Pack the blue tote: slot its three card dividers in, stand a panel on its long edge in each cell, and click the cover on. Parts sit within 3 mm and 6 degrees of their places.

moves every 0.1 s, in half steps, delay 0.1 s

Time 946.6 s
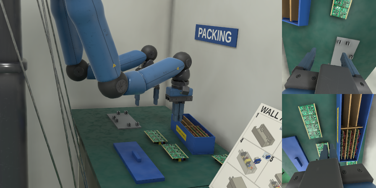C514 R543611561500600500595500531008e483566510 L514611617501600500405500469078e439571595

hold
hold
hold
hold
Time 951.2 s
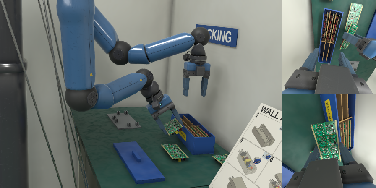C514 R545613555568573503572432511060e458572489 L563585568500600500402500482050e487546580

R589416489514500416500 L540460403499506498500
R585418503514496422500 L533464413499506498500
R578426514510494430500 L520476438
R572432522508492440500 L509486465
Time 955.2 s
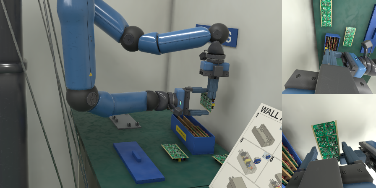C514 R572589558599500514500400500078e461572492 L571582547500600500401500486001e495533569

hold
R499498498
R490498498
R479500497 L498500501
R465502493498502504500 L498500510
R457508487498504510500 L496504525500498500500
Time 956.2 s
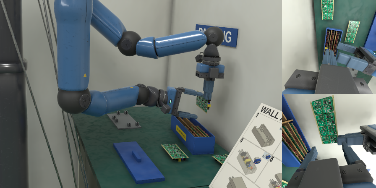C514 R561595551596527504527404504078e456572486 L568589562500600500401500483001e490543579

R463558461486508578500 L481564594502496499500
R457558460487502586500 L485552571502496499500
R452558460491496590500 L492530542
R449554460493490592500 L496512517
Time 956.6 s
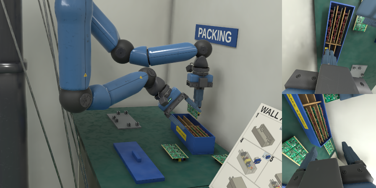C514 R552607543564577496577436510078e459572490 L565602581501600500402501481001e485549586

R451548463497484585500
R457540466501480577500
R469528474502484557500 L500498500
R482514486502492533500
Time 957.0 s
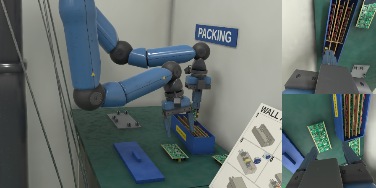C514 R542617535510600499597491523078e470571495 L564602582501600501402501481001e484549587

R492504494502496514500
hold
R499500498
hold
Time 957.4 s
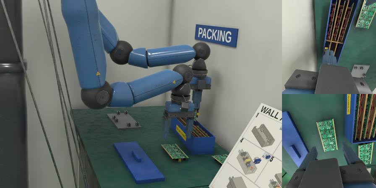C514 R541618534500600500597500526078e471571496 L564602582501600501402501481001e484549587

R500500500
hold
R500500500
R500506500 L500500500
R500518500 L500504500
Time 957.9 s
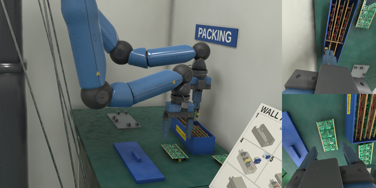C514 R541619534500600500597500525078e471571496 L565602582501600501402501481001e484549587

R499538498 L501508502
R499554498 L501516502
R500558500 L500524500
R500552500 L499530498
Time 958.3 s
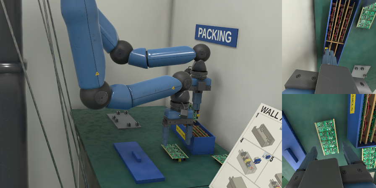C514 R541628534500600500597500525078e471571495 L565605582501600501402501481001e485549587

R500534500 L499536498
R499516498 L500536500
R500506500 L500536500
L500534500
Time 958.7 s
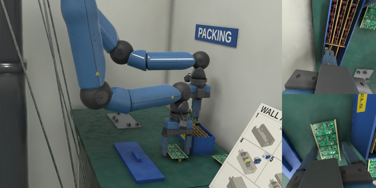C514 R541634534500600500597500525078e471571495 L565613582501600501402501481001e485549587

L500528500
L500522500
L498518501
L498512501
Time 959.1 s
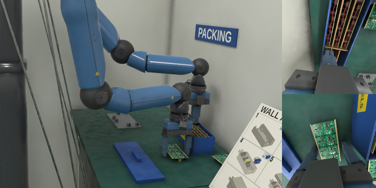C514 R541635534500600500597500525078e471571495 L565620582501600501402501481001e485548587

L500504500
hold
hold
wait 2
L502500499
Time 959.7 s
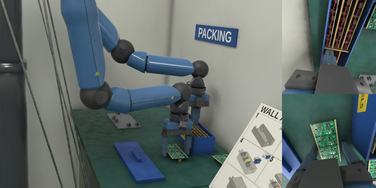C514 R541635534500600500597500525078e471571495 L565621582501600501402501481001e486548587

hold
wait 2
R500500500500500500478 L500500500500500500510
L500500500500500500508
hold
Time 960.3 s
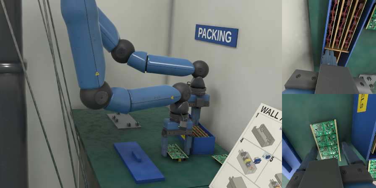C514 R541635534500600500597500525078e471571495 L565621582501600500402501481001e486548587

hold
hold
hold
R500496500
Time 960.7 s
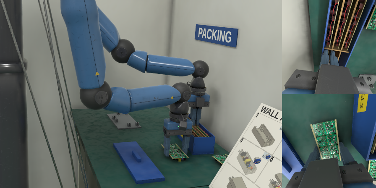C514 R541635534500600500597500525060e471571495 L565621582501600501402501481008e486548587

R500488500 L500498500
R498470501500500497500 L500488500
R498440510501502489500 L500464497
R500418521499506474500 L497438487500502500516
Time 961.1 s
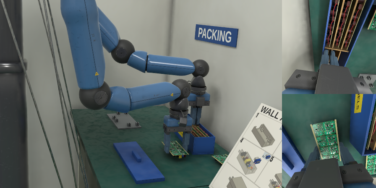C514 R541628535504600500597496525060e469571495 L565617581501600501402501481008e485548587

R502408536500512452500 L490412461500510500500
R504414544502516432500 L485400431498516501500
R513438542501518419500 L478404399498524501500
R525462534501520416500 L474420379501530502500
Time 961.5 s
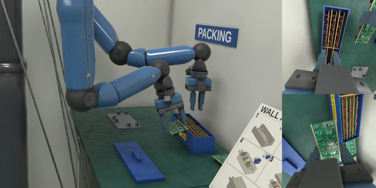C514 R542610543548588497587453514060e458572489 L562597568501600500400501492024e484549581

R534474523503518415500 L474452374501530502500
R540480513501518416500 L477480379498528501500
R546484504502518418500 L479494394498526501500
R550482499502516421500 L483498411498522501500
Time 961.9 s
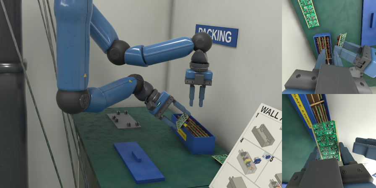C514 R551606546589543487543410503060e456572486 L557590541500600500401500514024e483547569

R547482490500514431500 L488500444498514501500
R541484486500512442500 L493500474
R525490489500506463500 L498500491500502500500
R510494496501502483500
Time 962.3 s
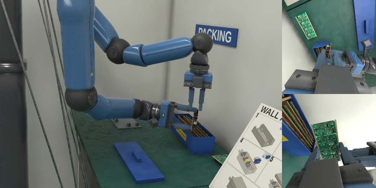C514 R559603544598502480502400501060e461572493 L555590533500600500402500521024e483545565

hold
hold
hold
hold
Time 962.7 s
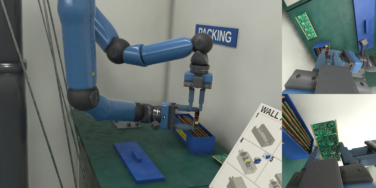C514 R559602544598500479500400500060e461572494 L555590533500600500402500521024e483545565

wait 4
L498498501
hold
hold
hold
L500504500
L500510500498500501500
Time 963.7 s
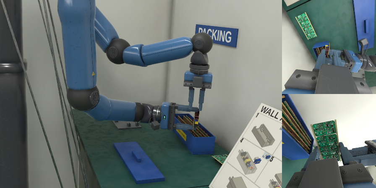C514 R559602544598500479500400500060e461572494 L555590534500600500402500521024e483546565

L500518500
L501524502
L498520501
L500512500
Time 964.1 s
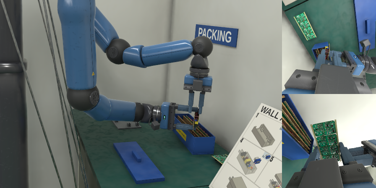C514 R559602544598500479500400500060e461572494 L555595534499600500402499521024e483546565

hold
hold
L500498500500500500476
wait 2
L497500500
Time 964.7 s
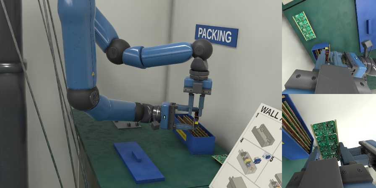C514 R559602544598500479500400500060e461572494 L555596534499600500402499521024e483546565

hold
hold
hold
hold
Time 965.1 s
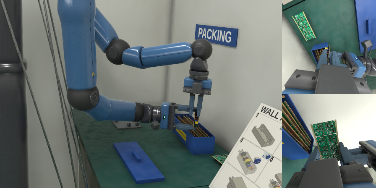C514 R559602544598500479500400500060e461572494 L555596534499600500402499521002e483546565

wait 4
R500500500500500500518
hold
hold
hold
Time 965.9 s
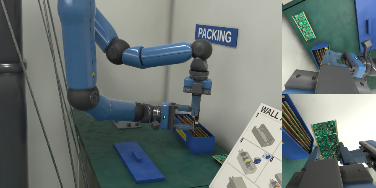C514 R560602544598500479500400500070e461572494 L555596534499600499402499521001e483546565

hold
hold
R494498500 L508500503500498500500
R486498502 L523500511500496500500
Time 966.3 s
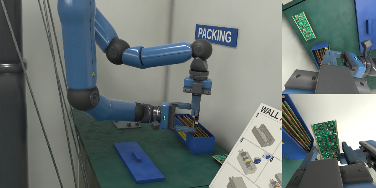C514 R559602544598500479500400500078e461572494 L556596534499600499402499520001e483546566

R479498503498502501500 L545502524500494500500
R474496504498504504500 L567506540500490497500
R476494503498504507500 L583506552500486497500
R495492488493512522500 L579508569500482500500
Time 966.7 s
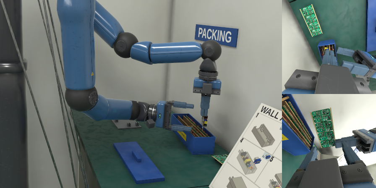C514 R554602544597503477503400501078e460572492 L569597542500600499401500513001e494535568

R523492469486522544500 L567508585500478500500
R542498457485524561500 L533512596502476499500
R550508454487520573500 L498512598500476497500
R545514455489514576500 L464512590500478497500
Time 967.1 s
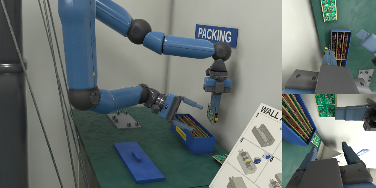C514 R562602536583539460545411507078e464572496 L577600562500600499400500495001e499531577

R538512461495506571500 L440508577502482499500
R533510468500500564500 L426508567502484499500
R536510466508492567500 L430506556500486500500
R544514462516486576500 L441506541501490502500
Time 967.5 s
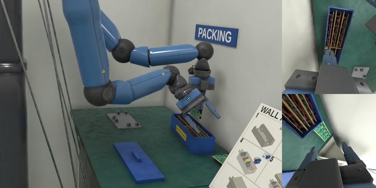C514 R570604528552575460584446508078e477569503 L563601577501600499402501483001e483550585

R551526461523476575500 L462504523
R553542464532468570500 L485502508
R548550466535466558500
R542550472534468542500
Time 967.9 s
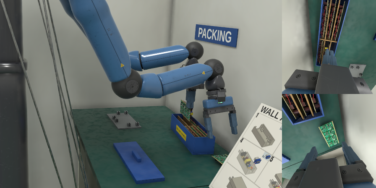C514 R582613519511598486597492522078e499561502 L558602580501600500402501481001e478554587

R527540482527476524500
R512520492515486511500
R502506499
hold
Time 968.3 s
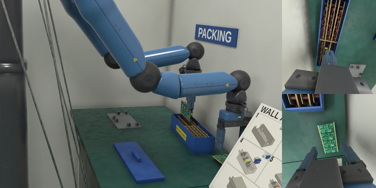C514 R586618517500600500594500533078e508556499 L558602580501600500402501481001e479554586

R498500501500500500500
hold
hold
hold
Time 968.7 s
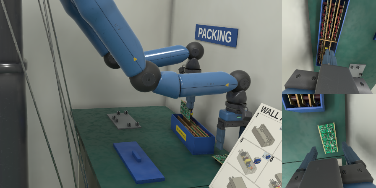C514 R586619517500600500594500533078e508556499 L558602580501600500402501481001e479554586

R500504500 L498500501
R500514500 L498502501
R500532500 L499508498500498500500
R499550498 L499514498
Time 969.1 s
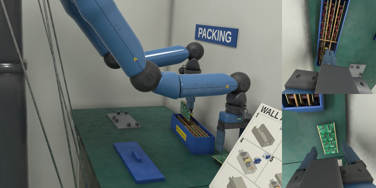C514 R586622517500600500594500533078e508556500 L558603580501600500402501480001e478554586

R499558498 L500522500
R500556500 L500528500
R501538502 L500534500
R498520501 L500538500498500501500
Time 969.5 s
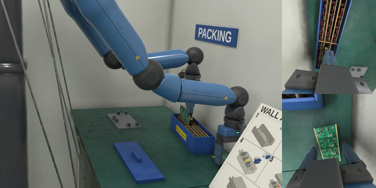C514 R586634517500600500594501533078e511554500 L558609580500600500402500480001e478554586

L500538500500500503500
L501534502500500503500
L501528502500500503500
L500524500500500503500
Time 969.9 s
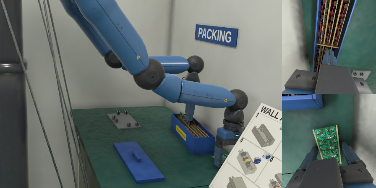C514 R586635517500600500594500533078e511554500 L558617580498600499402498480001e480553587

L500518500
L500512500
L500506500
hold
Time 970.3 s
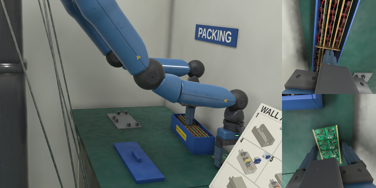C514 R586635517500600500594500533078e511554500 L558621580497600499402497480001e481552587

hold
R500500500500500500478 L500498500500500500510
L500500500500500500508
hold
hold
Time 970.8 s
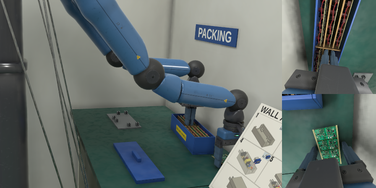C514 R586635517500600500594500533064e511554500 L558621580497600499402497480011e481552587

hold
hold
R500498500
R500492500
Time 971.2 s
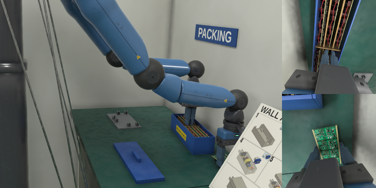C514 R586635517500600500594500533060e511554500 L558621580497600499402497480008e481552587

R499484498
R492462499499502496500
R482442497498504491500 L498498501
R467436499497506484500 L498492501
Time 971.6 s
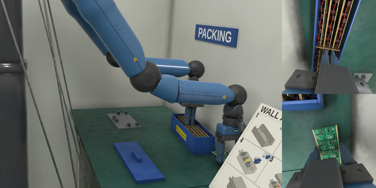C514 R584627517503600499595497532060e505558499 L558621580497600499402497480008e481552587

R455436497495508476500 L499484498
R448438498493510471500 L500478497500500500516
R442434503495512461500 L502456490500502500500
R438428509495514451500 L505432482500504500500
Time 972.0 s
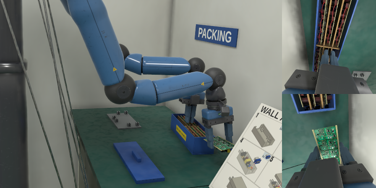C514 R573613517526596494594477525060e483568496 L559615580497600499402497481008e481552586

R441422515495516443500 L511414458502506499500
R450418525499514435500 L521402423502512499500
R466430537503512428500 L532394394499516498500
R484450549506510425500 L538392379499518498500
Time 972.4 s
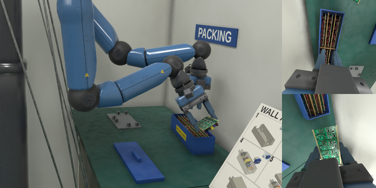C514 R562597522566574488575436516060e458572488 L563594564499600499401498489024e486546579

R505466560509506425500 L538400379502518499500
R522478574512502426500 L536416389502518499500
R534484584513496430500 L527446415499514498500
R545484591516492436500 L516480449499508498500
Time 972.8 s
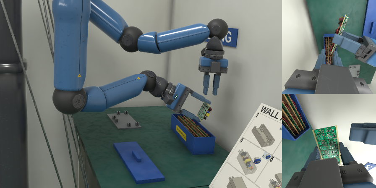C514 R566591537595529490530405507060e455572485 L571576540500600500400500502024e496531566

R546486582513492448500 L507502478
R537490563509494465500
R525494537506496479500 L500504500
R510496515
